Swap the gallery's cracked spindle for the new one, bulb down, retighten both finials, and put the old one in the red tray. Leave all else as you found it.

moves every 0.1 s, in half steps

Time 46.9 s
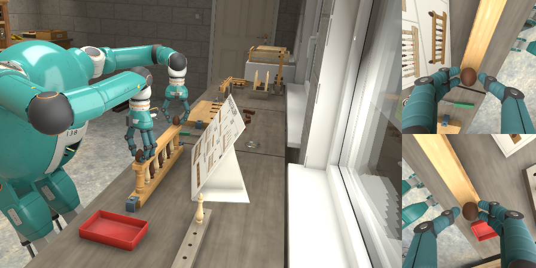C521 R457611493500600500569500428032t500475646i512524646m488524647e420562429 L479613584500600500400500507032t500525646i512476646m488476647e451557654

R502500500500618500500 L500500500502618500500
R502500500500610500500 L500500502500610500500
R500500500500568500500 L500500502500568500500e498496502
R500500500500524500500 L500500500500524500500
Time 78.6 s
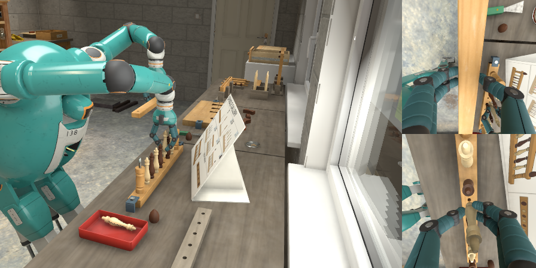C521 R470628550500600500597500477011t500486644i512513645m488515646e444551482 L455601609500600500597500477030t500523645i512476646m488476646e416536674

R498530500
R500520500
R500514500
R500512500
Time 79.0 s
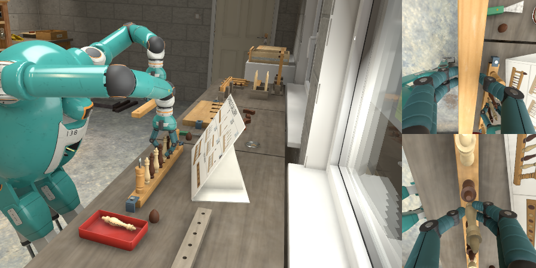C521 R470632550500600500597500477011t500486644i512513645m488515646e444554483 L455601609500600500597500477030t500523645i512476646m488476646e416536674

R500510500
R500506500
R500504500
hold
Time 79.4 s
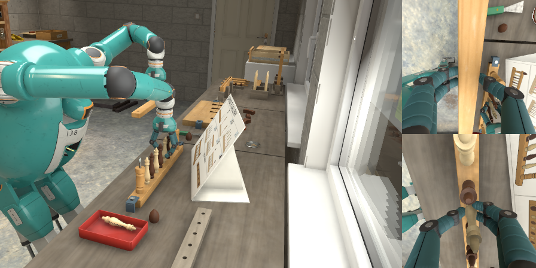C521 R470634550500600500597500477011t500486644i512513645m488515646e444555483 L455601609500600500597500477030t500523645i512476646m488476646e416536674

hold
hold
R500504500
R500510500
R500514500
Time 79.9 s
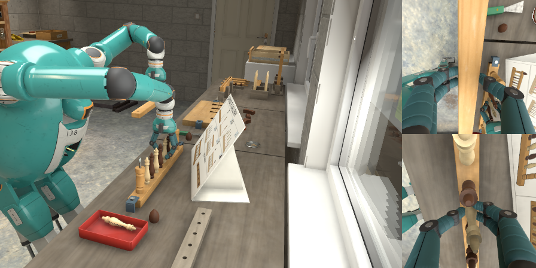C521 R470635550500600500597500477011t500486644i512513645m488515646e444556483 L455601609500600500597500477030t500523645i512476646m488476646e416536674

R500512500
hold
hold
Rt500515494i500488496m500484493
Rt500505498i500496499m500494498
